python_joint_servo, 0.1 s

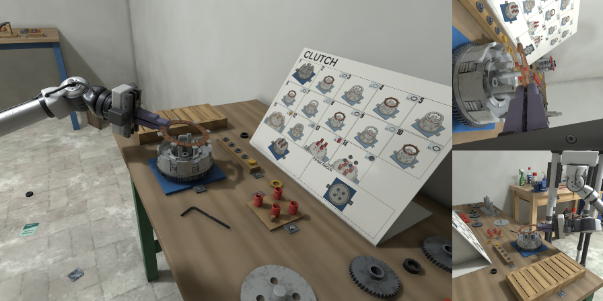R joints -88 52 102 131 -115 -53 -31, 575 -155 114, 4 -98 -19, 1 -19 98, 2. Torso joints 621. Base. Camera 71 -459 392, 83 25 -51, 31 -95 5
arm.servo_j([-1.529, 0.906, 1.774, 2.286, -2.014, -0.925, -0.540])
arm.gripper.move(0.002)
torso.move(0.621)
base.move(0.000, 0.000, 0.000)

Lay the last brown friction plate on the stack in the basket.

arm.servo_j([-1.538, 0.897, 1.791, 2.277, -2.010, -0.928, -0.523])
arm.gripper.move(0.000)
